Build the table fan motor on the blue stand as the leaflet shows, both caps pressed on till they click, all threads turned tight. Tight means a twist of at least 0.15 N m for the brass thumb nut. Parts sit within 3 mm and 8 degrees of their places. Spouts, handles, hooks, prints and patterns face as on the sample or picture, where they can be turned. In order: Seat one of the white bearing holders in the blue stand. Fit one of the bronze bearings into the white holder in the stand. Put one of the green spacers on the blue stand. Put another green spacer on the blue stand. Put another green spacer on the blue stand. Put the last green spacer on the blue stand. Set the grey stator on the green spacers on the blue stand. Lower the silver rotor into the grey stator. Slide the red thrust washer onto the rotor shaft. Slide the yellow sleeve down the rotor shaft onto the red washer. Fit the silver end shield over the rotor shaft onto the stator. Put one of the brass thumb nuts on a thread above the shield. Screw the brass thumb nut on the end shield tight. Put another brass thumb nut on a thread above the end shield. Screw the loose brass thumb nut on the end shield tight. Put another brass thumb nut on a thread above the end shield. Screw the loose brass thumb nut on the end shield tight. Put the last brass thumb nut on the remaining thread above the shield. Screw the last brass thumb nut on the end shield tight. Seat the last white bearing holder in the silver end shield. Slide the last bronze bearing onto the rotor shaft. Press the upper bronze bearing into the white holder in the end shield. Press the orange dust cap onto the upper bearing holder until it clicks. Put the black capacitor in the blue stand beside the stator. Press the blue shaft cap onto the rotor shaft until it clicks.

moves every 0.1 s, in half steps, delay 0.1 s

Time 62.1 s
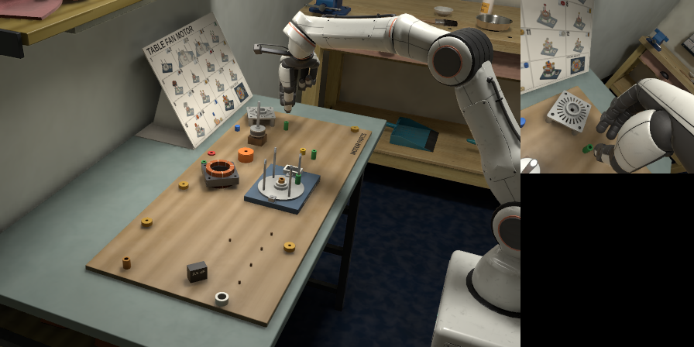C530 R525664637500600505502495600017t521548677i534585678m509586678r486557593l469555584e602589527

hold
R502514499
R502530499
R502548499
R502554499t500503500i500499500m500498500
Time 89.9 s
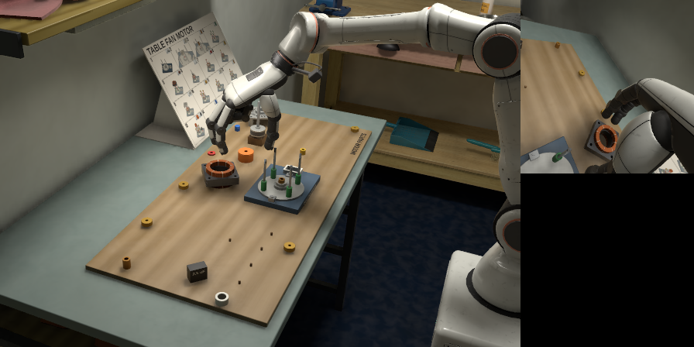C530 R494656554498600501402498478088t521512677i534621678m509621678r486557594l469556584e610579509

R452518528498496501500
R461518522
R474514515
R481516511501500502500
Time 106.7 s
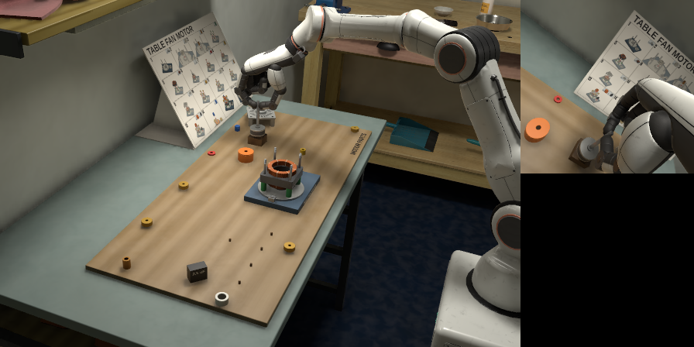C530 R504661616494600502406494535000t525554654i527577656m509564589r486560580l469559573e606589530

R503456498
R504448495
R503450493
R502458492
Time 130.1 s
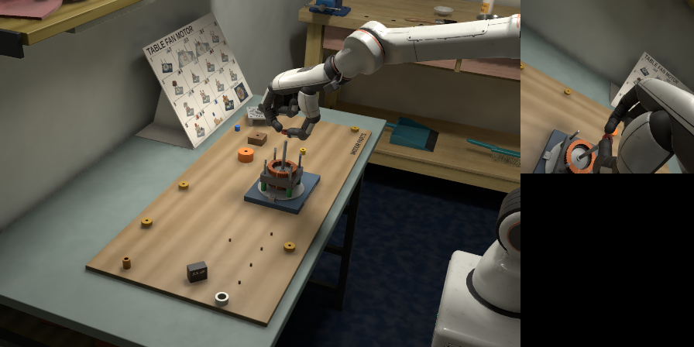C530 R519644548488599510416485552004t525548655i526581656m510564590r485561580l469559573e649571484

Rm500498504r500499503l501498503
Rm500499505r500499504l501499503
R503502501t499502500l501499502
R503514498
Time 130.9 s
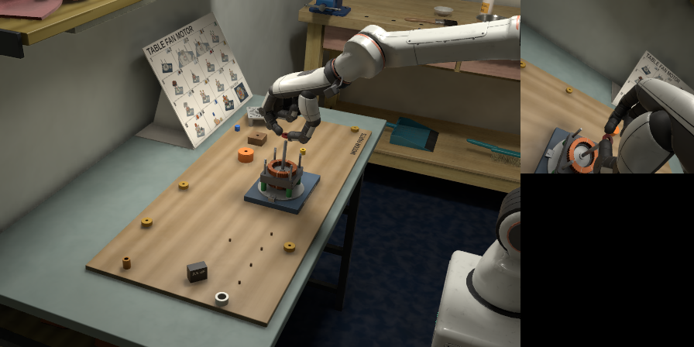C530 R519648548488599510416485552004t524547655i526582657m509563595r486559584l469557576e648571484

hold
hold
hold
R500504500
R500508500
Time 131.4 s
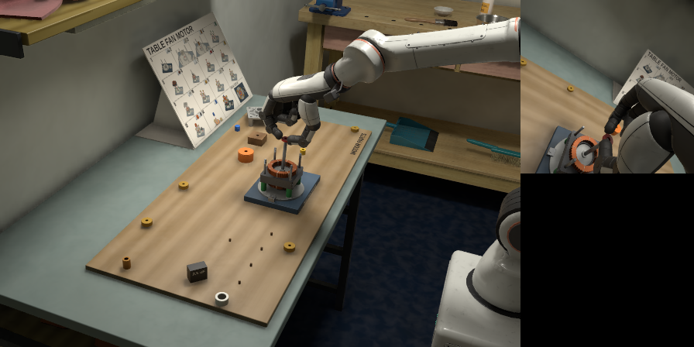C530 R519650548488599510416485552004t524547655i526582657m509563595r486559584l469557576e648571484

R500510500
R501508502
hold
hold
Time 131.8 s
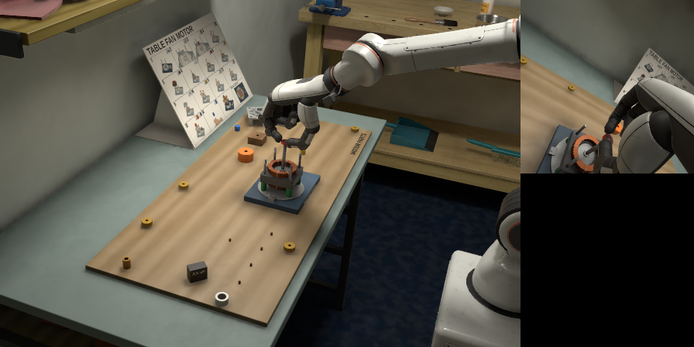C530 R519652548488599510416485552004t524547655i526582657m509563595r486559584l469557576e648570484

R502498499
hold
R500502500
R500512500
R500526500
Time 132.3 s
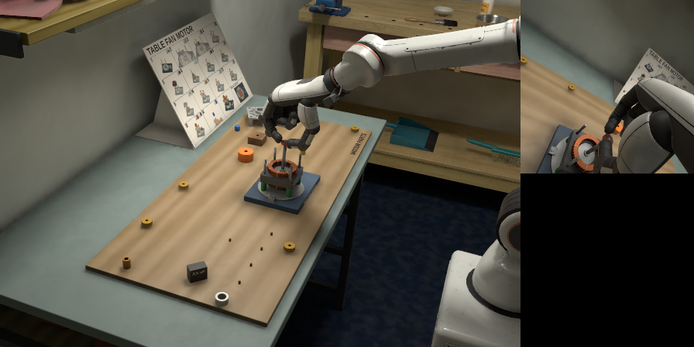C530 R519652548488599510416485552004t524547655i526582657m509563595r486559584l469557576e648570484

R500534500
R500538500
R501536502
R501530502
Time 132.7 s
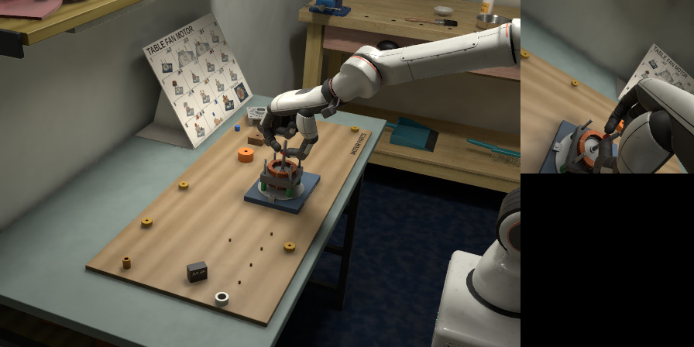C530 R519659548488599510416485552004t524547655i526582657m509563595r486559584l469557576e646570485

R503522501498500497500t500503499l501500501
R501514502i501496498l501501500
R501508502496500498500m500500499r500500498l500501499
R500508500493500497500t500504498i501495497m500500498r500501497l500501498
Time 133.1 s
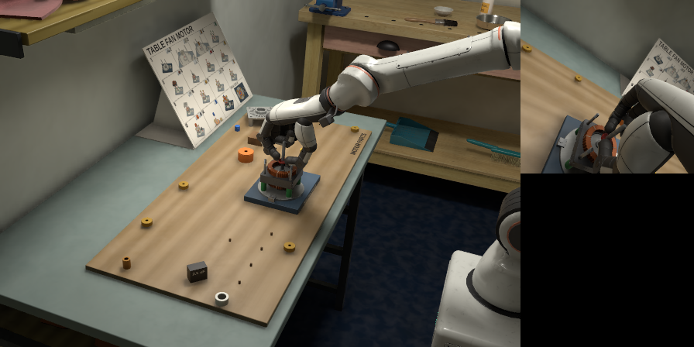C530 R519664548490599509416487552004t525547655i526582657m509563595r485559585l470557577e643570487

R500508500i501496498m500500497l500501498
R501508502496500498500t500503499i500497498m500500499
R501506502495500496500t500501500i500499500m500500501r500500501l500500501
R501504502t500499500i500501500m500500502
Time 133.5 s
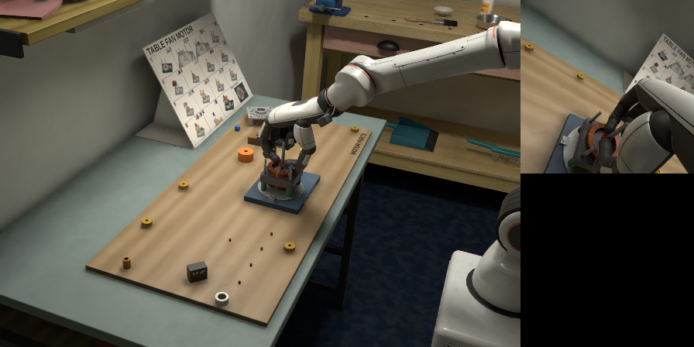C530 R519666548491600505416490553003t525548655i526582657m509563592r486560582l469558575e641570487

R500502500497500499500t500498500r500499501
Rt500497500i500502500
Rt500497500i500503500
Rt500495500i499507500m500500502r500499502l501499501
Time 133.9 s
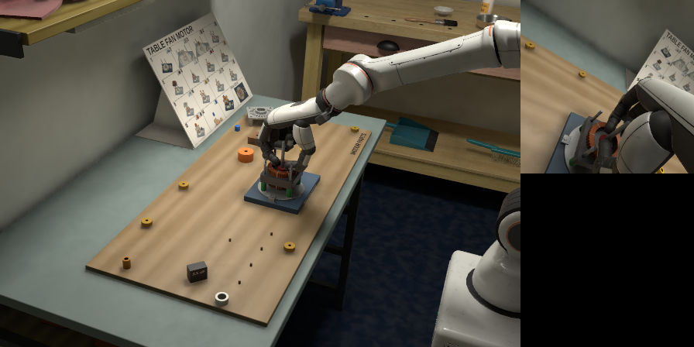C530 R519667548493600503415492553006t525546655i526583657m509563594r486559583l468558576e640570488

Rt500498500m500498505r500500504l501498504
Rm500499508r500500505l501498504
Rm500500508r500501505l501498504
Rm500500503r500500503l501499504
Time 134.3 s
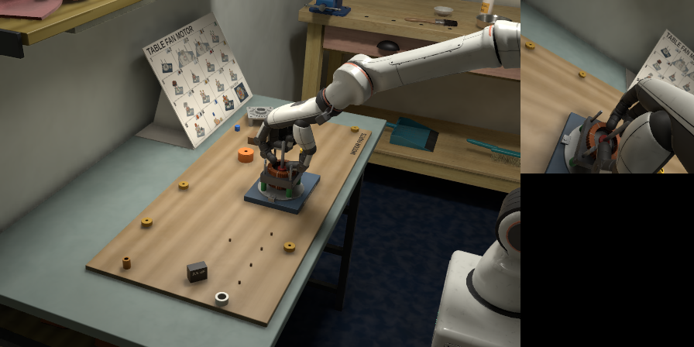C530 R519667548493600503415492553012t525543655i525590657m509561599r486559587l469556579e640570488

R501496502m500500503r500500503
R501480502t500501500m500500503l501500503
R502462499r500499502
R502448499
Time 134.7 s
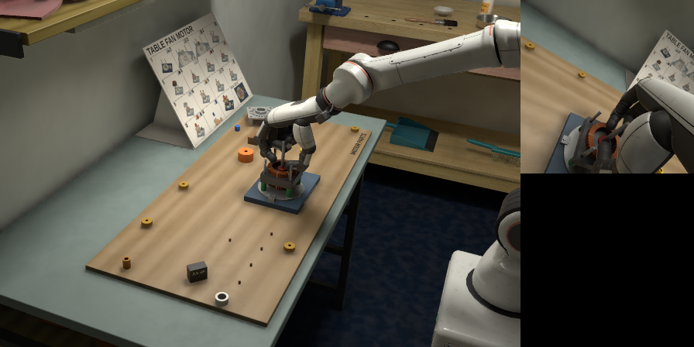C530 R519665548493600503415492553012t525543655i525590657m509561604r486559591l470555583e641570488

R501444502r500499502
R504456509r500499502
R508474519r500499501
R512494538499500498500
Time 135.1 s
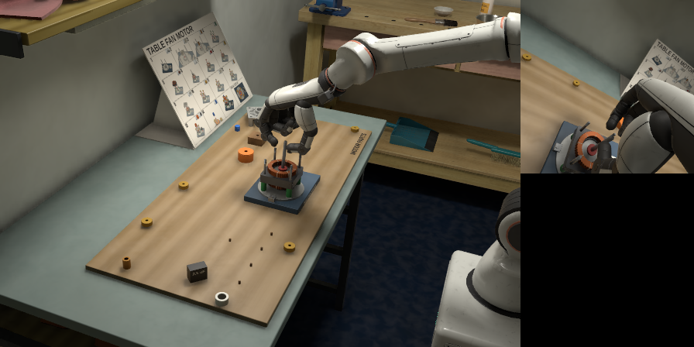C530 R519655548492600503415492553011t525544655i525590657m509562605r486558593l470555584e643570486

R519506560498500497500
R525520580496500498500
R530526593496500498500
R533532601496500498500
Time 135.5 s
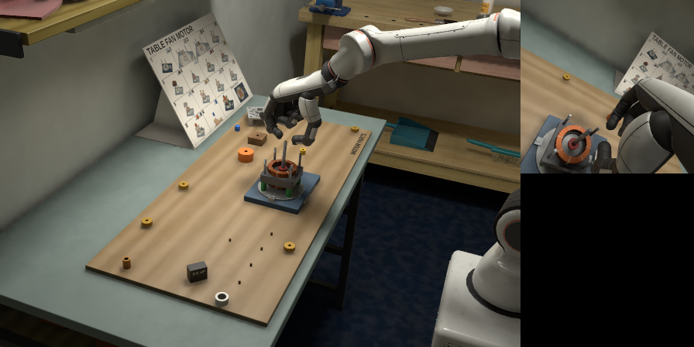C530 R523656563494600501415495553011t525544655i525590657m509562605r486557594l470555584e637570490

R532534599
R533536598499502498500
R532538597498502497500
R531538591
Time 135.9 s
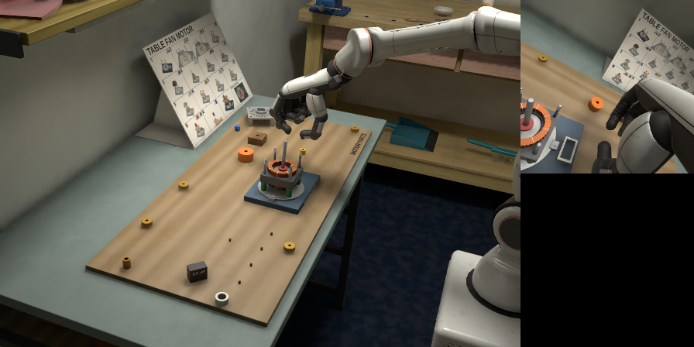C530 R530664584496600497415498553011t525544655i525590657m509562605r486557594l470555584e629572501

R527534581499500498500
R521524559
R514516539500502500500
R508506519
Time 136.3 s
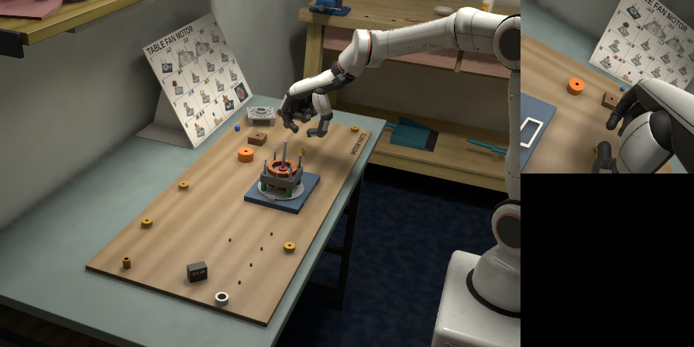C530 R535671599497600495415500553011t525544655i525590657m509562605r486557594l470555584e625574509

hold
hold
hold
hold
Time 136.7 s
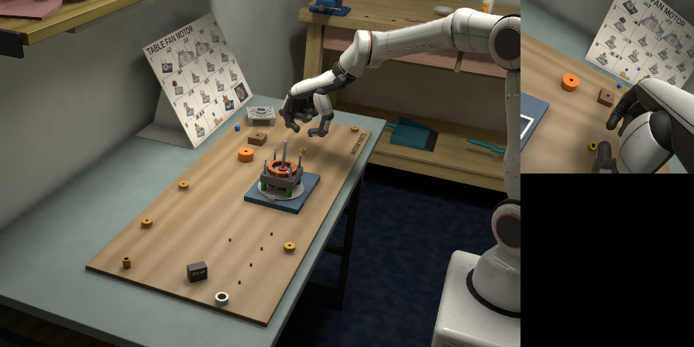C530 R536672602497600495416500554011t525544655i525590657m509562605r486557594l470555584e625575511

hold
R501498497
hold
R501498497
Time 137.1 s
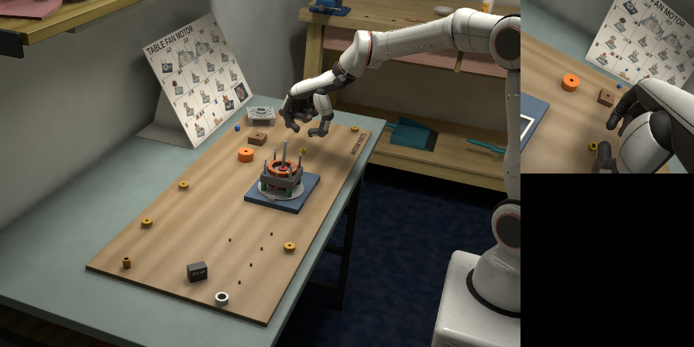C530 R536672601497600496416500554011t525544655i525590657m509562605r486557594l470555584e625575511

hold
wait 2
R502514499
R502532499
R502550499
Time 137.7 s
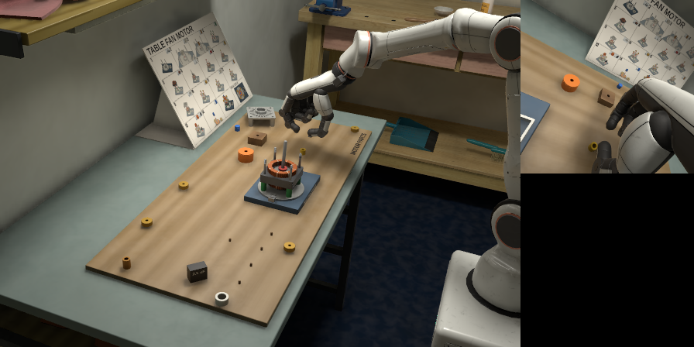C530 R536672601497600496416500554011t525544655i525590657m509562605r486557594l470555584e625575511

R502554499t499502500i500496500
R502548499t500505500i501494500
R502534499
R502516499i501494500
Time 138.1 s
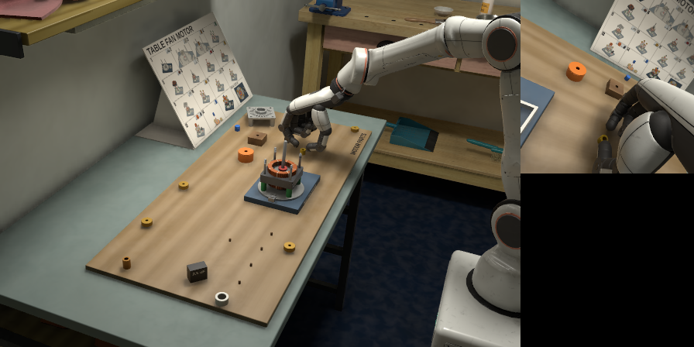C530 R536684601497600495416500554008t524546655i525587657m509562605r486557594l470555584e622576514

Rt499502500i500494500
Rt499502500i500494500
Rt500499499i500499499
Rt501502498i501498497m500500498r500500499l500501499
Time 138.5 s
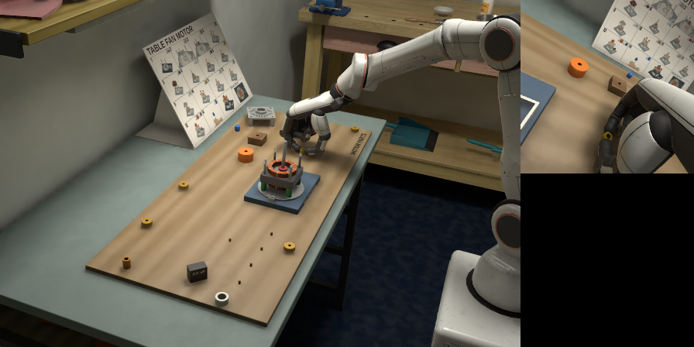C530 R536686601497600496416500554002t524549655i526581658m509562605r486557594l470555584e622577515

Rt501504497i501496496m500499495r500500496l501500496
Rt501505497i501495497l501501496
Rt501506498i501495498m500500495r500500496l501501496
Rm500500495r500500496l501501496
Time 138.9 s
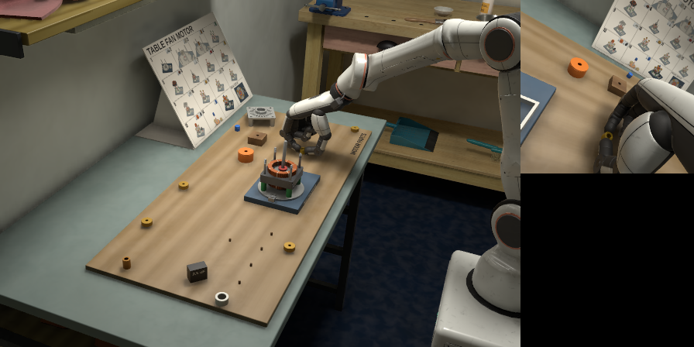C530 R536686601497600496416500554000t525549654i526581656m509561601r486557590l470555581e622577515

Rr500500496
Rm500500496r500501496l500501497
Rm500500496r500501496l500501497
R501496497
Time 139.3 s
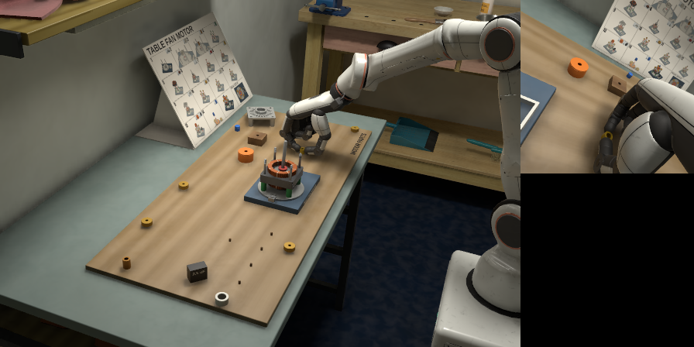C530 R536686601497600496416500554000t525550654i526581656m509561596r486557586l470557577e622577515

R501486497m500501496r499501496l500501497
R499476496
R498470489
R496470481m500502498r500502498l500501499
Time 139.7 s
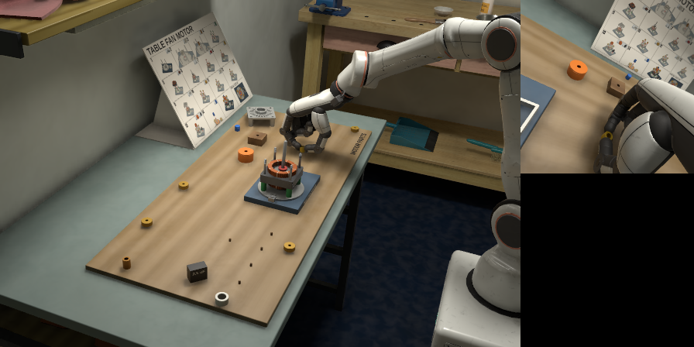C530 R535683601497600496416500554000t525550654i526581656m509562591r486558581l469558573e622576514

R491462465
R486452451
R483442436r499502499
R481438426
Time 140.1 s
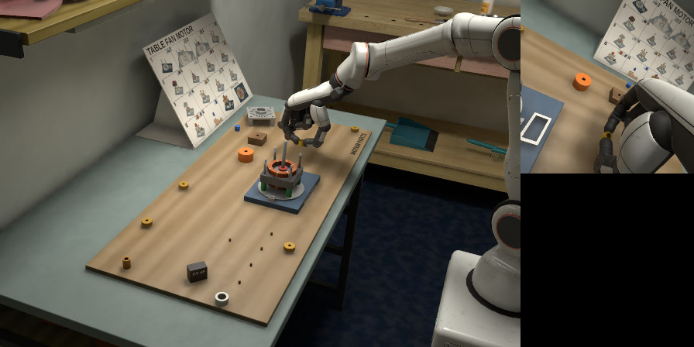C530 R533675594497600496416499554001t525550654i526581656m509564589r486560580l469559572e625574508

R477438421500498500500
R475440418
R476442419
R476442419
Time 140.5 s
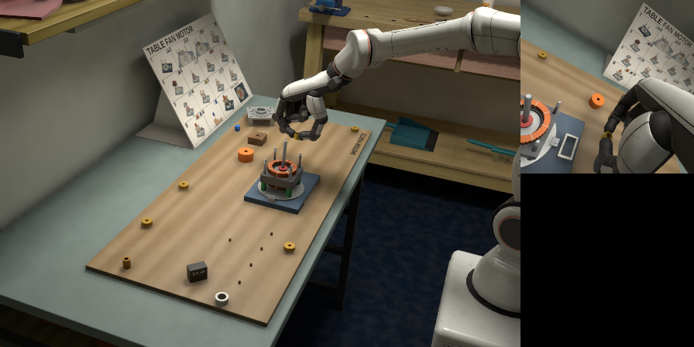C530 R528662577496600497415499553001t525550654i526581656m509564589r485561579l469559572e632571496

R476444419
R476444419
R478450425498498501500
R481456433
